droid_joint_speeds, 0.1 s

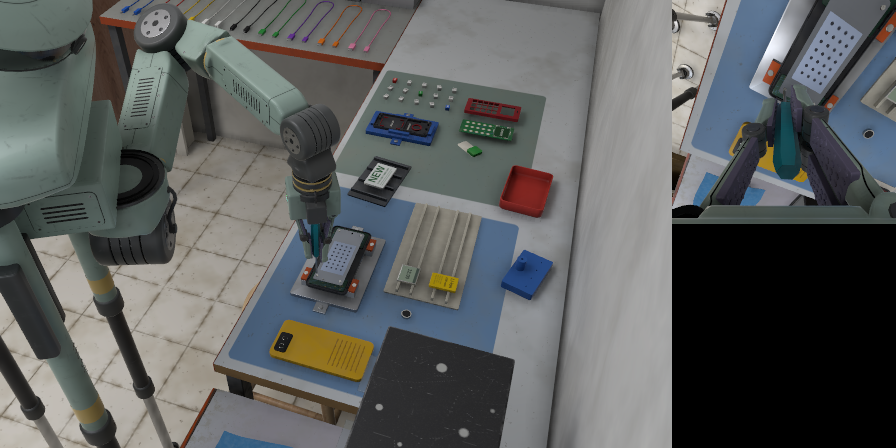R joints -81 112 71 140 61 84 -150, 511 20 108, 0 0 -100, 100 -2 0, 12. Torso joints 605. Base. Camera 402 -781 926, 13 72 -69, 98 -19 -1

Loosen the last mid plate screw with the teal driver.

[0.12, -0.22, -0.09, -0.04, 0.07, 0.24, 1.12, 1.00, 0.000, 0.000, 0.000, 0.00]
